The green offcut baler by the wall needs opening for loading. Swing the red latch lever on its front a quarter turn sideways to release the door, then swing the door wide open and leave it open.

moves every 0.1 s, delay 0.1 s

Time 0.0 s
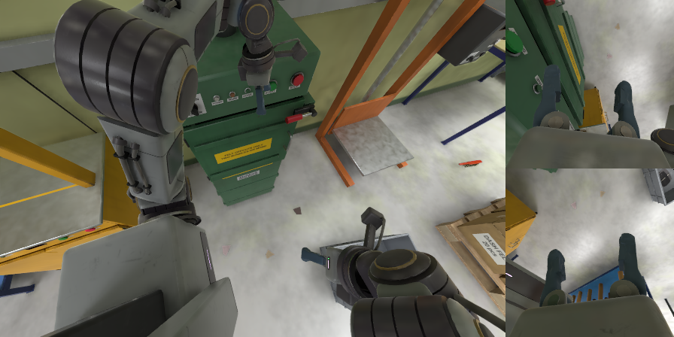C564 R536597243493599511598509481072e531536179 L507581336516599498482501402072e474524283 E571564

hold
R500497500 L500497500
R500491500e500491500 L500491500e500491500
R500482500e500482500 L500482500e500482500
R500473500e499474500 L500473500e499475501
R500470500e498472500 L500470500e497473501
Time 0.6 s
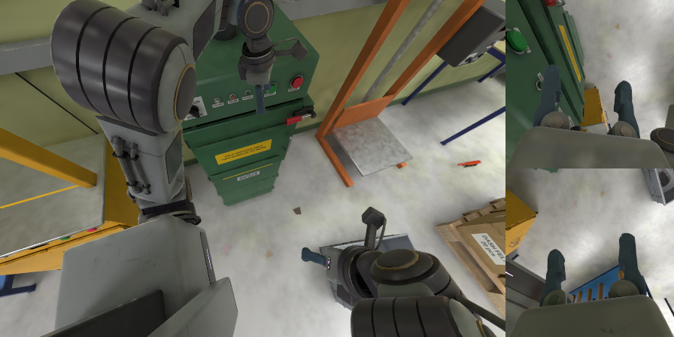C564 R536596243493599511598509481072e531537179 L507580336516599498482501402072e473525283 E571564

R500470500e498472500 L500470500e497473501
R500472500e499473500 L500472500e498473501
R500475500e501475500 L500475500e501474500
R500482500e504478500 L500482500e505476498
hold
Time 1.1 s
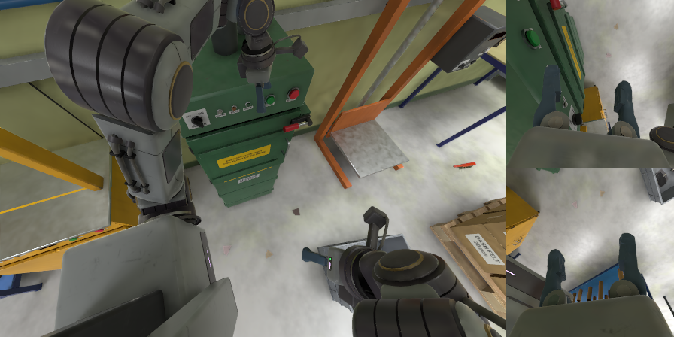C564 R536595243493599511598509481072e530536179 L507579336516599498482501402072e473525283 E571564

hold
hold
R500499500 L500499500
hold
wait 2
B500500502
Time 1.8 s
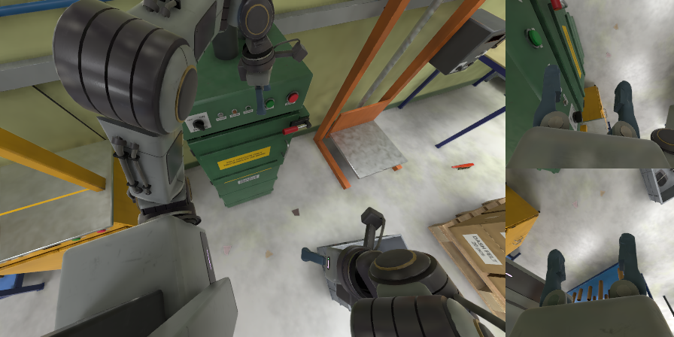C564 R536597243493599511598509481072e531536179 L507581336516599498482501402072e474524283 E571564

B499500506
B499500511
B498500516
B498500522
B497500527
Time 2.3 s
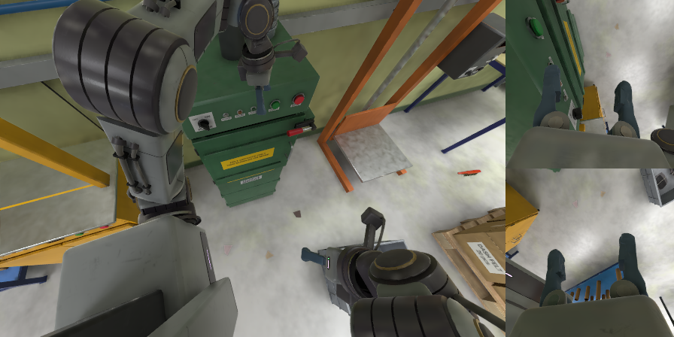C564 R536597243493599511598509481072e531536179 L507581336516599498482501402072e474524283 E571564

B496500532
B496500537
B495499542
B495499546
B494500550
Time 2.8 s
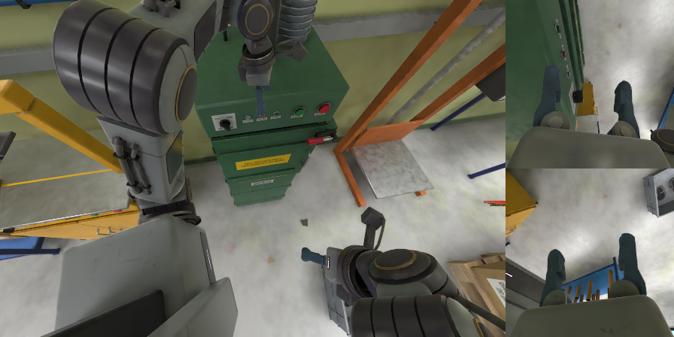C564 R536597243493599511598509481072e530536178 L507580336517599498482501402072e475524283 E571564

B494500554
B493500559
B493499563
B493499566
B492499569
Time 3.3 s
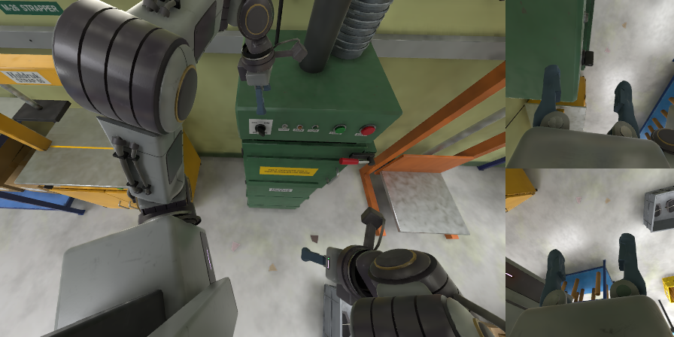C564 R536597243493599511598509481072e530536178 L507580336517599498482501402072e476524283 E571564

B492500572
B492500575
B491499577
B491499579
B491499581
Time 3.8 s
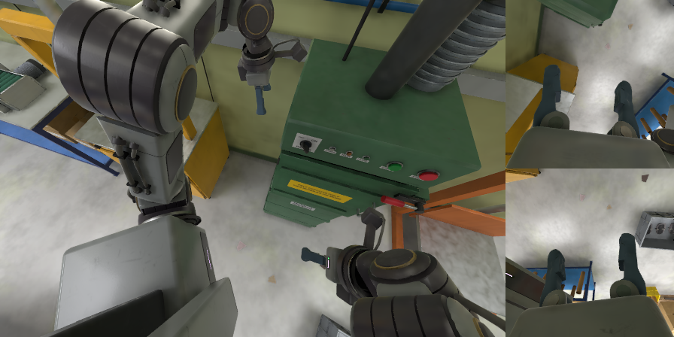C564 R536597243493599511598509481072e530536178 L507580336517599498482501402072e476524283 E571564

B491499583
B490499584
B490499584
B491499584
B491499585
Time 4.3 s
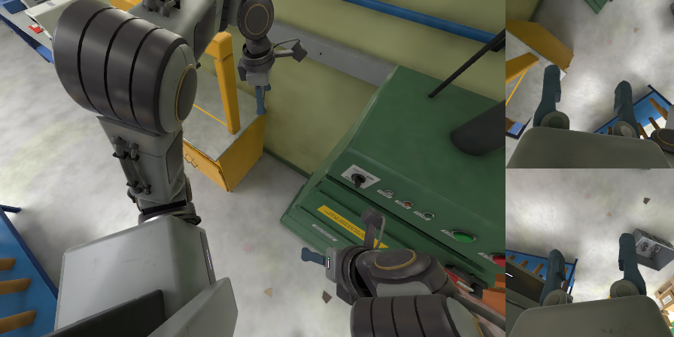C564 R536597243493599511598509481072e530536177 L507580336517599498482501402072e476524283 E571564

B490499585
B490499585
B491499584
B491499582
B491499580
